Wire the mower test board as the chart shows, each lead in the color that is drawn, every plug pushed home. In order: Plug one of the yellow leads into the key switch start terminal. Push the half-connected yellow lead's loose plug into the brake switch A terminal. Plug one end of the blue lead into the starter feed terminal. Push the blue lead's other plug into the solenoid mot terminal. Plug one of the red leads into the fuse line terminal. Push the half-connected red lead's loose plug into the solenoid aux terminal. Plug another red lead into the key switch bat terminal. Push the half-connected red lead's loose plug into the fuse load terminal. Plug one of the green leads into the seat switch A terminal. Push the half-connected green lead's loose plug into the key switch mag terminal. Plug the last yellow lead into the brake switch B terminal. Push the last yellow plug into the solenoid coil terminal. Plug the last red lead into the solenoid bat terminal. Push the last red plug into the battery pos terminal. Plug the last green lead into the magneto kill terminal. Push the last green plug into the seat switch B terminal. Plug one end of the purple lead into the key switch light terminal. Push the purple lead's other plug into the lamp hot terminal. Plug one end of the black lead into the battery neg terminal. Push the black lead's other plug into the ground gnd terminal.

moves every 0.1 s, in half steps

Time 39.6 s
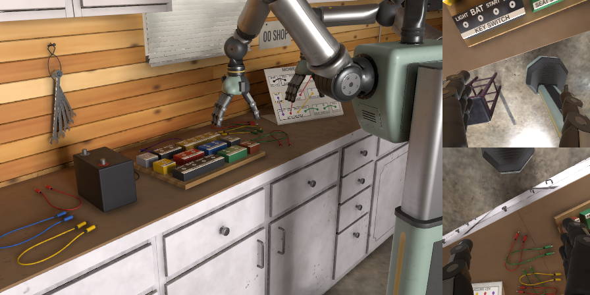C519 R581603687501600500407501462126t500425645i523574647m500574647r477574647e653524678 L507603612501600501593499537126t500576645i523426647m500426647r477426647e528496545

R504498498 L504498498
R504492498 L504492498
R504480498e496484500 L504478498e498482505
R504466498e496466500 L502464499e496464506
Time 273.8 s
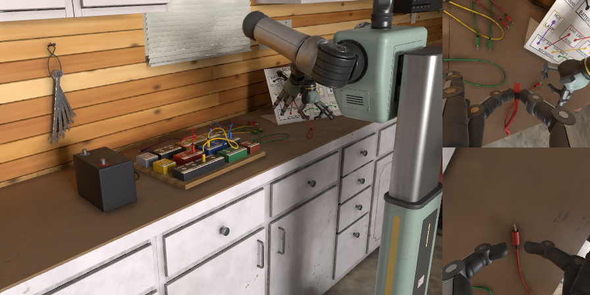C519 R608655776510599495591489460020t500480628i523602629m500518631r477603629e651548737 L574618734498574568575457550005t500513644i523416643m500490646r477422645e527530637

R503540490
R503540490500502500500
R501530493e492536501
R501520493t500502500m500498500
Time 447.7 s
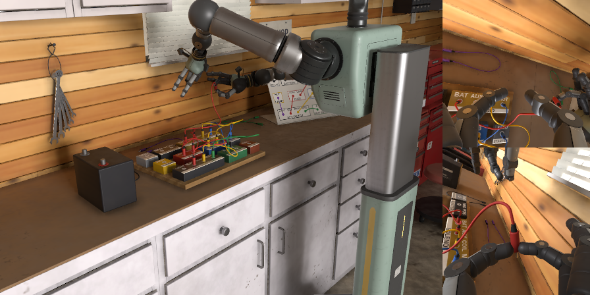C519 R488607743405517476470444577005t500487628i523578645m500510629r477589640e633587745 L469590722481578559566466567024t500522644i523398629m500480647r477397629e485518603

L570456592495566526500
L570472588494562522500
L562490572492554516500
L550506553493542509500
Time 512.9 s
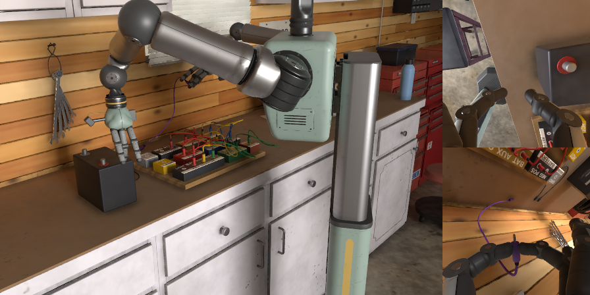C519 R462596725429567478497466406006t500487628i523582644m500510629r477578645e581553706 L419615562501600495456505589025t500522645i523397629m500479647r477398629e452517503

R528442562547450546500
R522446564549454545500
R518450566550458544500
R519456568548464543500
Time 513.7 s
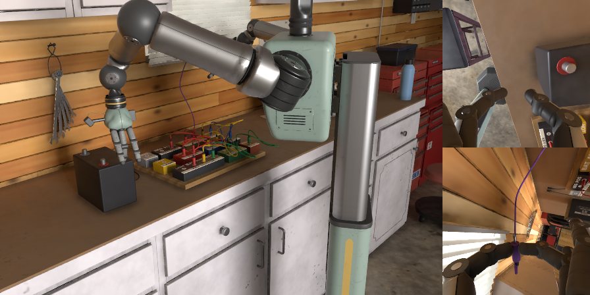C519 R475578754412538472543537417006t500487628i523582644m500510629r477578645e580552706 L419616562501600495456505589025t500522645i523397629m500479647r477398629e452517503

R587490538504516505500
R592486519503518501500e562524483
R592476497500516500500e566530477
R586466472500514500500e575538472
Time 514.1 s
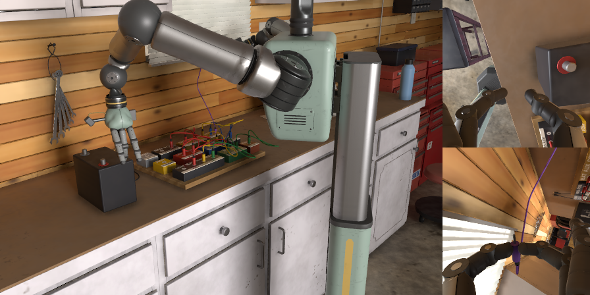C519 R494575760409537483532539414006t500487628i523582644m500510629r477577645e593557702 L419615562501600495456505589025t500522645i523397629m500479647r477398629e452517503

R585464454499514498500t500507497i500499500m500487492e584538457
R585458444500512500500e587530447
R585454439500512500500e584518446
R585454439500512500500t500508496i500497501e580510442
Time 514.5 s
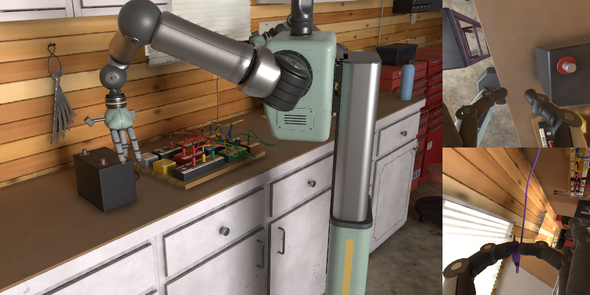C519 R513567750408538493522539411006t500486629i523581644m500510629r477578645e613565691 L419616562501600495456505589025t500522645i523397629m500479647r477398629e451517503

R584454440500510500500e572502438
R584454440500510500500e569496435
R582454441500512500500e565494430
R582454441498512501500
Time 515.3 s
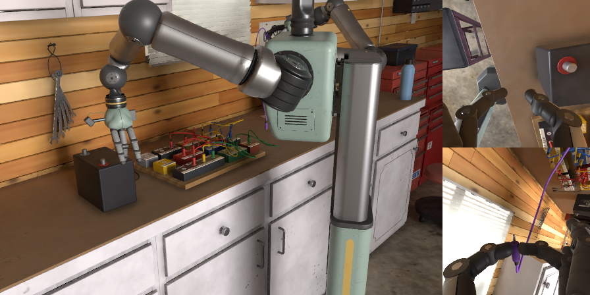C519 R546549727408538510507539408005t500486629i523578645m500510629r477578645e637566663 L419615562501600495456505589025t500522645i523397629m500479647r477398629e451517503

R521486483
R508492493501500502500
hold
R503498497
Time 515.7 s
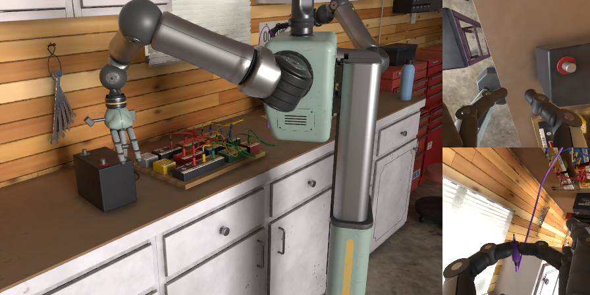C519 R549548725408537510505539408005t500486629i523578645m500510629r477577645e638566661 L419616562501600495456505589025t500522645i523397629m500479647r477398629e451517504

hold
R503498497
hold
B500499500
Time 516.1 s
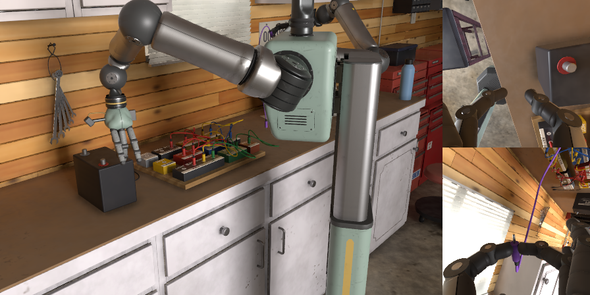C519 R549548725408537510505539408005t500486629i523578645m500510629r477578645e639566661 L419616562501600495456505589025t500522645i523397629m500479647r477398629e451517503

B497493496
B493483488
B488471480
B483460474
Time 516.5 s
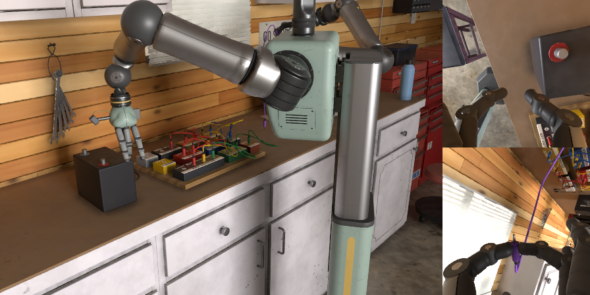C519 R558547730408538514502540408005t500486629i523578645m500510629r477578645e647566664 L423616571501600496459505591025t500522645i523397629m500479647r477398629e454517513

B480453470
B477447465
B476445463
B476444463
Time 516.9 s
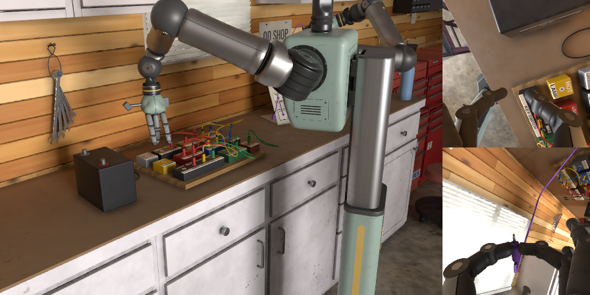C519 R592548750410537523493539408005t500486629i523578645m500510629r477577645e672566674 L442615606500600495468505595025t500522645i523397629m500479647r477398629e466517543

B478447464
B480454468
B483460473
B488470480
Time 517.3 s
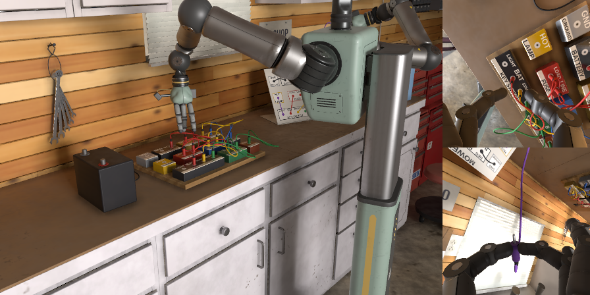C519 R626548764413537531484539409005t500486629i523578645m500510629r477578645e698566680 L462615635500600494478505597025t500522645i523397629m500479647r477398629e479517570

B492481487
hold
hold
hold
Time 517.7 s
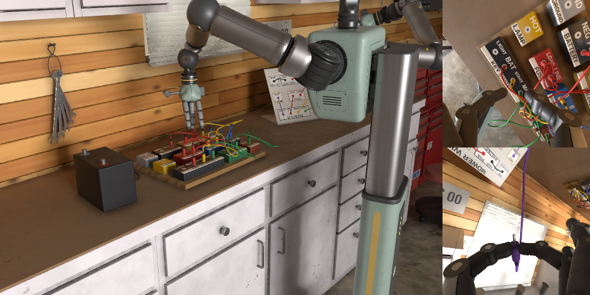C519 R633548766413537533482539410005t500486629i523578645m500510629r477577645e704566681 L466615641500600495480505598025t500522645i523397629m500479647r477398629e483517576

hold
hold
hold
hold
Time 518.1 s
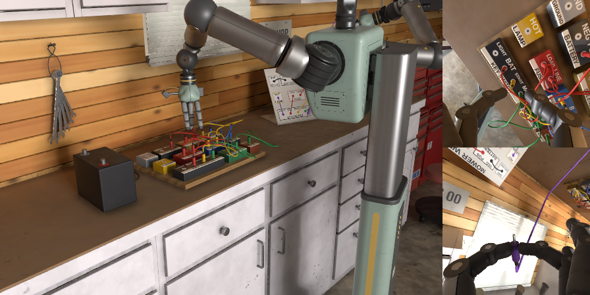C519 R633548766413537533482539410005t500486629i523578645m500510629r477577645e703566681 L466616641500600495480505598025t500522645i523397629m500479647r477398629e483517576

hold
hold
hold
hold
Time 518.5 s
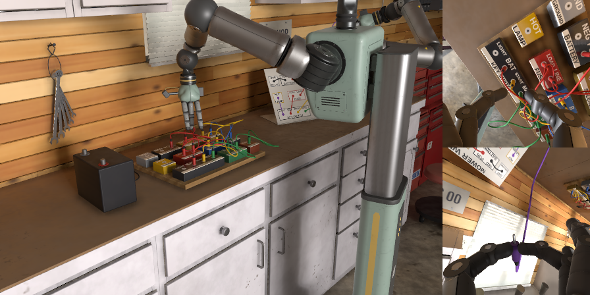C519 R633548766413537533482539410005t500486629i523578645m500510629r477578645e703566681 L466616641500600495480505598025t500522645i523397629m500479647r477398629e483517576

hold
hold
R490500496
R471504492500498500500
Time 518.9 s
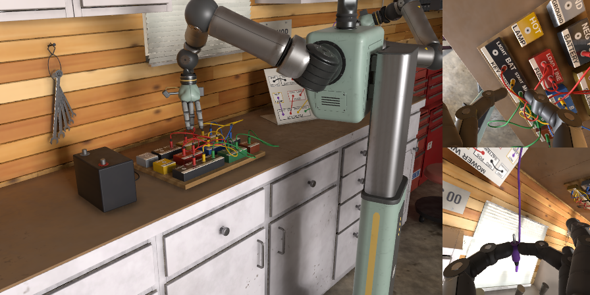C519 R633548766413537533482539410005t500486629i523578645m500510629r477577645e703566682 L466615641500600495480505598025t500522645i523397629m500479647r477398629e483517576

R447508491502496499500
R427514491502494499500
R409518489501492497500
R398520488501490497500
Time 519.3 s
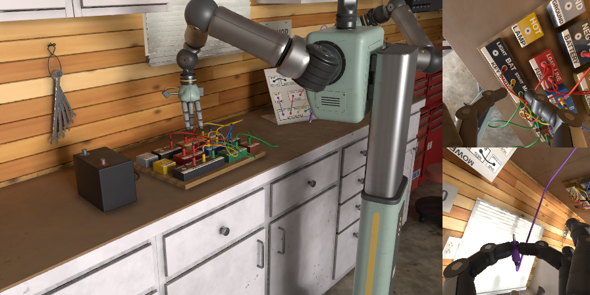C519 R616552765412538530487540409005t500486629i523578645m500510629r477577645e701570687 L466616641500600495480505598025t500522645i523397629m500479647r477398629e483517576

R393520487502490499500
R393520487502492499500e476512553
R391520486502492499500e473508556
R391520486502492499500e472496559
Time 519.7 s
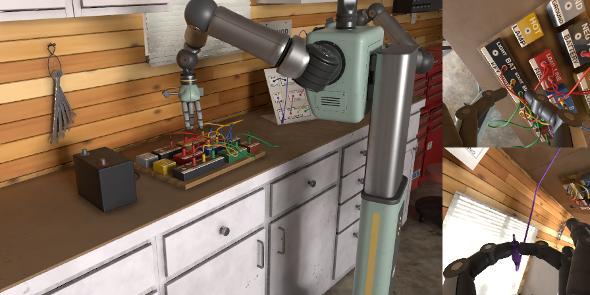C519 R595556763411539524493540409005t500486629i523578645m500510629r477578645e696573698 L466616641500600495480505598025t500522645i523397629m500479647r477398629e483517576

R391520486504490498500e472484559
R393520487504490498500e466482564
R393522487501492497500
R394524485501492497500 L504498498
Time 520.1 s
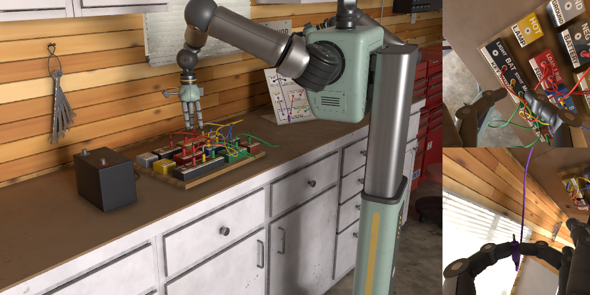C519 R568562760410540518501542409005t500486629i523578645m500510629r477577645e689569712 L466615641500600495480505598025t500522645i523397629m500479647r477398629e483517576

R409528483502490499500 L508496503505504502500
R428536482504486498500 L515492511512508504500
R453544476504484498500 L531484524523512508500
R475552471504482500500 L545480536532516511500
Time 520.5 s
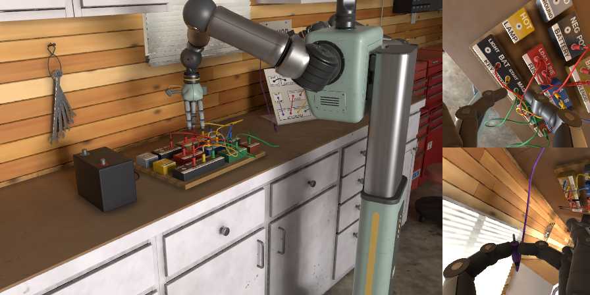C519 R552569757410542511509543410005t500486629i523578645m500510629r477577645e683564720 L468615644498600501484498599025t500522645i523397629m500479647r477398629e482516571

R493558468504478500500e501506497 L558476546538522515500
R500564468504478498500e504510494 L564474552542526518500
R501564470504478498500 L566474555539526516500
R501566470504478498500 L568476556537524517500
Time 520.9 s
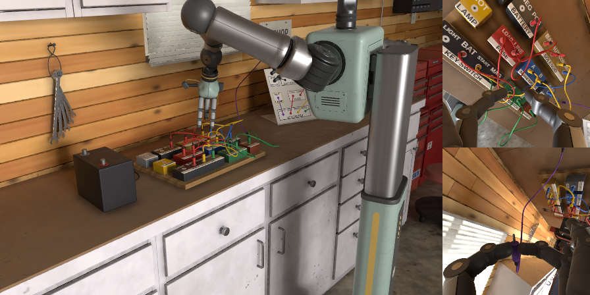C519 R550584750409542496525546415005t500486629i523578645m500510629r477577645e684565719 L483609657488593534505467594025t500522645i523397629m500479647r477398629e481517562

R501564470504478498500 L568478556533524517500
R502564467504478498500 L569480554526524517500e502498521
R502562462504478500500 L573480552522524517500e506492536
R506560457504476500500 L575480551518524518500e506494547
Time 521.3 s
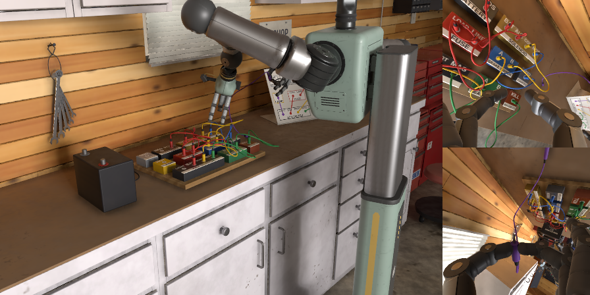C519 R550599742412543482539548422005t500486629i523578645m500510629r477578645e683564720 L498604670485582555527450582025t500522645i523397629m500479647r477398629e482516567

R511556442502476499500 L574482550515524515500e511492554
R517552424502478499500 L574484550512524514500
R526546405504476500500e512504487 L576482549509524516500
R532540394503476503500 L577482546506524515500
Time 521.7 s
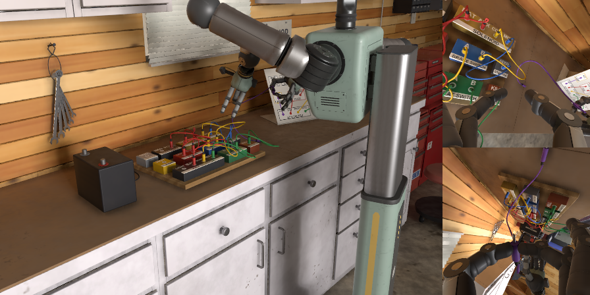C519 R554611726416543467553549431005t500486629i523578645m500510629r477578645e685564719 L515601682486575564548448571025t500522645i523397629m500479647r477398629e485514580

R531532397503478503500 L579484546505524513500
R528526411503482501500 L579486546503524512500
R518520434501486502500 L579486546500524511500e537484565
R511512459501492502500 L578488544497524510500e540486561
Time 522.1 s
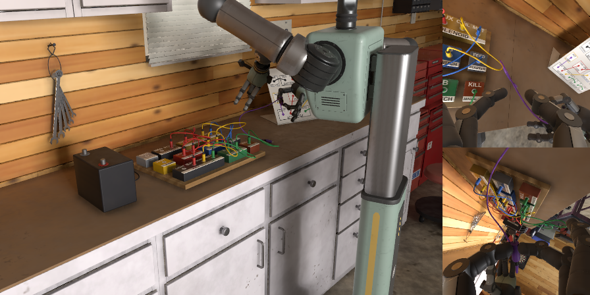C519 R560617707420542457560552439005t500486629i523578645m500510629r477578645e688563715 L532597693491573568565452560025t500522645i523397629m500479647r477398629e493510595

R506506478500496500500 L579494539497526508500e538492556
L579498535499524507500
L568504524500520504500
L554512517499516503500
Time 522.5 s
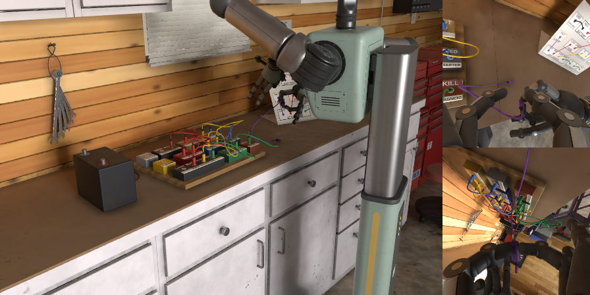C519 R561618705421542455561552440005t500486629i523578645m500510629r477577645e688562715 L547597701498574567576457549025t500522645i523397629m500479647r477398629e501509606

L535516505
L521514498500504500500
L511508495
L503502497
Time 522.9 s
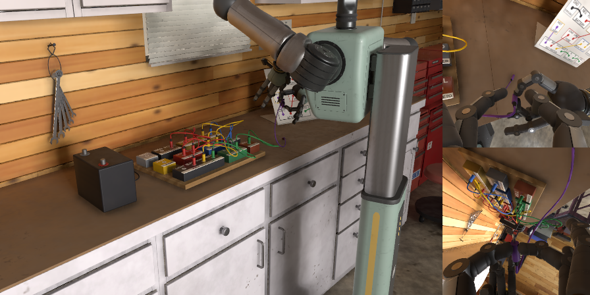C519 R560618705421542455561552440005t500486629i523578645m500510629r477577645e688562715 L554601702502575567579458545025t500522645i523397629m500479647r477398629e503511610

hold
hold
hold
hold
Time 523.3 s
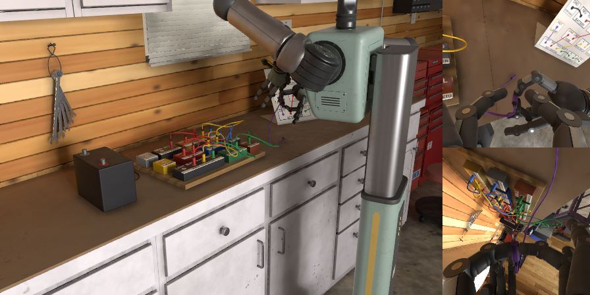C519 R560618705421542455561552440005t500486629i523578645m500510629r477578645e688562715 L555601702502575567579458545025t500522645i523397629m500479647r477398629e503511610

hold
hold
hold
hold
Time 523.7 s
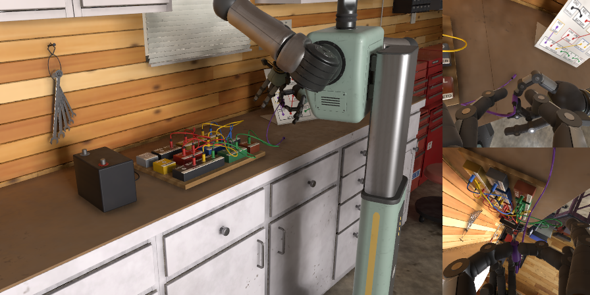C519 R560618705421542455561552440005t500486629i523578645m500510629r477578645e688562715 L554601702502575567579458545025t500522645i523397629m500479647r477398629e503511610

hold
hold
hold
hold
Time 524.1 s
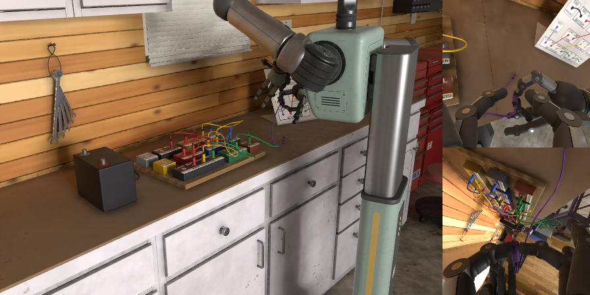C519 R560618705421542455561552440005t500486629i523578645m500510629r477577645e688562715 L554601702502575567579458545025t500522645i523397629m500479647r477398629e503511610

hold
hold
hold
hold
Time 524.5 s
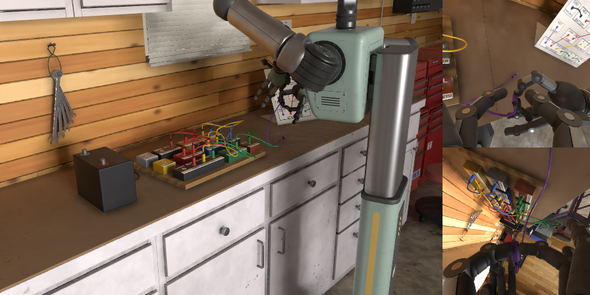C519 R560618705421542455561552440005t500486629i523578645m500510629r477577645e688562715 L554601702502575567579458545025t500522645i523397629m500479647r477398629e503511610

hold
hold
hold
hold
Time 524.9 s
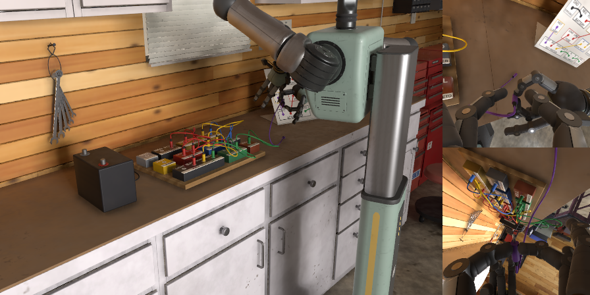C519 R560618705421542455561552440005t500486629i523578645m500510629r477578645e688562715 L554601702502575567579458545025t500522645i523397629m500479647r477398629e503511610

hold
hold
hold
hold
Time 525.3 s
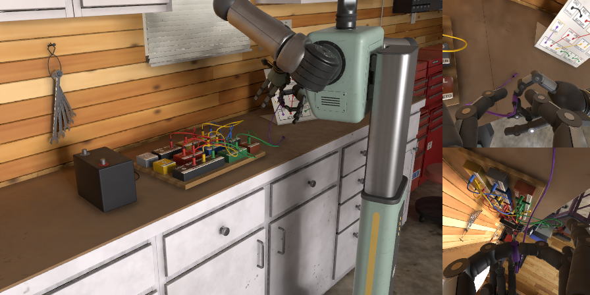C519 R560618705421542455561552440005t500486629i523578645m500510629r477578645e688562715 L554601702502575567579458545025t500522645i523397629m500479647r477398629e503511610

hold
hold
hold
hold
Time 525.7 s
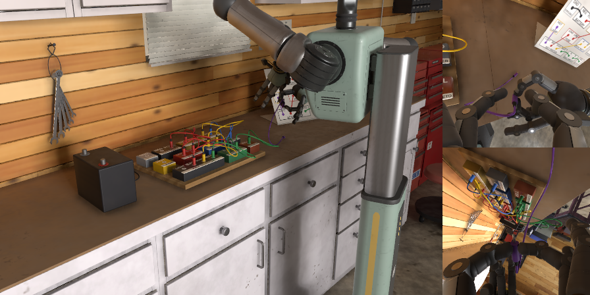C519 R560618705421542455561552440005t500486629i523578645m500510629r477578645e688562715 L554601702502575567579458545025t500522645i523397629m500479647r477398629e503511610

hold
hold
hold
hold
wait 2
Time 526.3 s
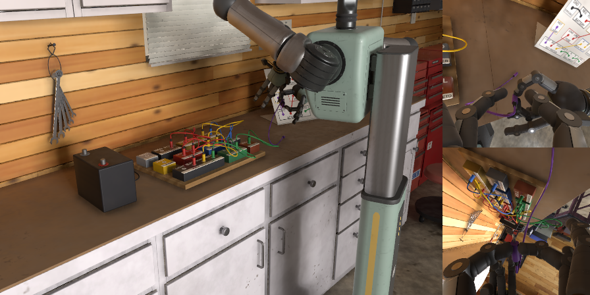C519 R560618705421542455561552440005t500486629i523578645m500510629r477578645e688562715 L554601702502575567579458545025t500522645i523397629m500479647r477398629e503511610

hold
hold
hold
hold
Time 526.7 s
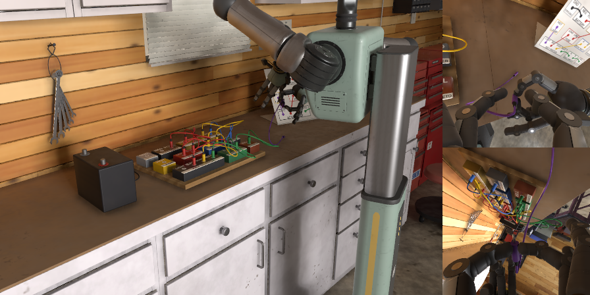C519 R560618705421542455561552440005t500486629i523578645m500510629r477578645e688562715 L554601702502575567579458545025t500522645i523397629m500479647r477398629e503511610

hold
hold
hold
hold
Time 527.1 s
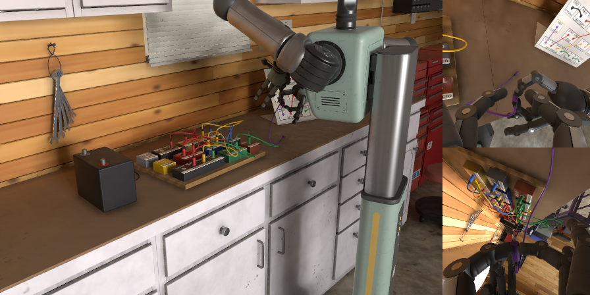C519 R560618705421542455561552440005t500486629i523578645m500510629r477578645e688562715 L554601702502575567579458545025t500522645i523397629m500479647r477398629e503511610

hold
hold
hold
hold
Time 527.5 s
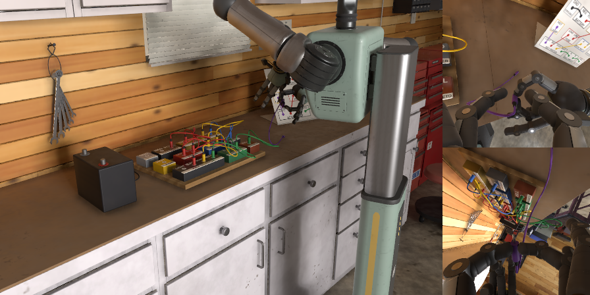C519 R560618705421542455561552440005t500486629i523578645m500510629r477578645e688562715 L554601702502575567579458545025t500522645i523397629m500479647r477398629e503511610

hold
hold
hold
hold
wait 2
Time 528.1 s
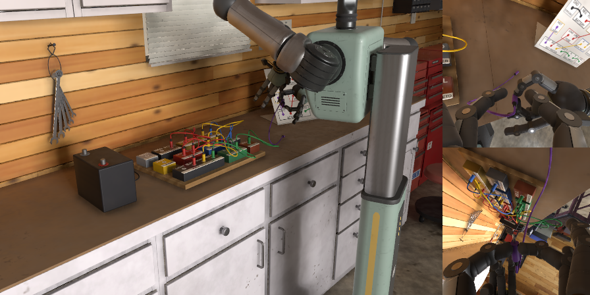C519 R560618705421542455561552440005t500486629i523578645m500510629r477577645e688562715 L554601702502575567579458545025t500522645i523397629m500479647r477398629e503511610

hold
hold
hold
hold
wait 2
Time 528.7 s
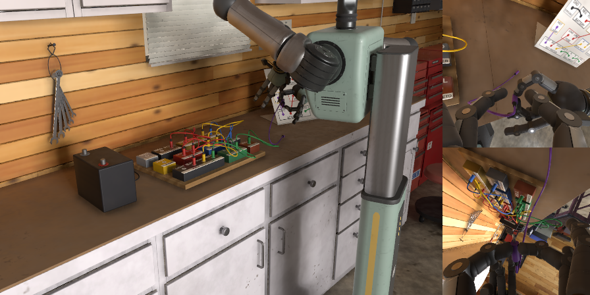C519 R560618705421542455561552440005t500486629i523578645m500510629r477578645e688562715 L554601702502575567579458545025t500522645i523397629m500479647r477398629e503511610

hold
hold
hold
hold
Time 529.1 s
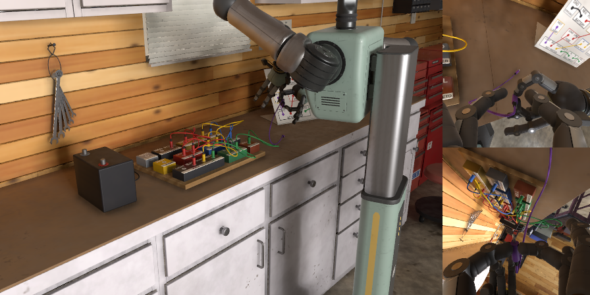C519 R560618705421542455561552440005t500486629i523578645m500510629r477578645e688562715 L554601702502575567579458545025t500522645i523397629m500479647r477398629e503511610

hold
hold
hold
hold
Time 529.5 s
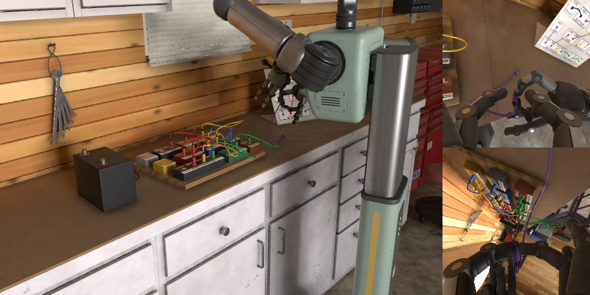C519 R560618705421542455561552440005t500486629i523578645m500510629r477578645e688562715 L554601702502575567579458545025t500522645i523397629m500479647r477398629e503511610

hold
hold
hold
hold
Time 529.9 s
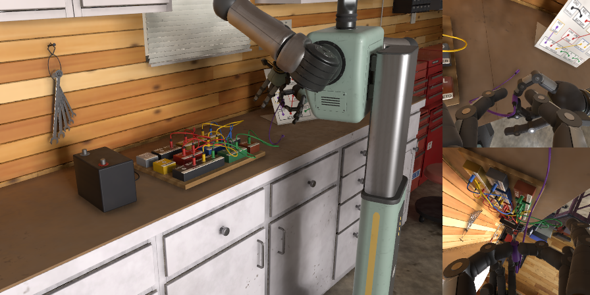C519 R560618705421542455561552440005t500486629i523578645m500510629r477578645e688562715 L554601702502575567579458545025t500522645i523397629m500479647r477398629e503511610

hold
hold
hold
hold
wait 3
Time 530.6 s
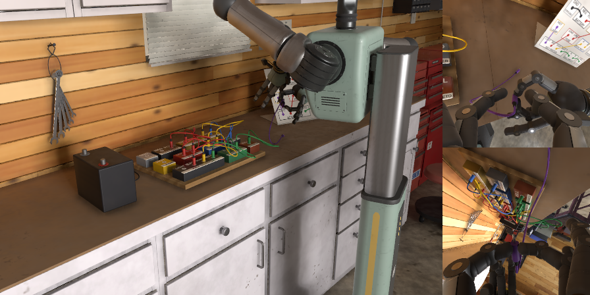C519 R560618705421542455561552440005t500486629i523578645m500510629r477578645e688562715 L554601702502575567579458545025t500522645i523397629m500479647r477398629e503511610

L504502498
L506510498
L510520498502500499500
L516528498
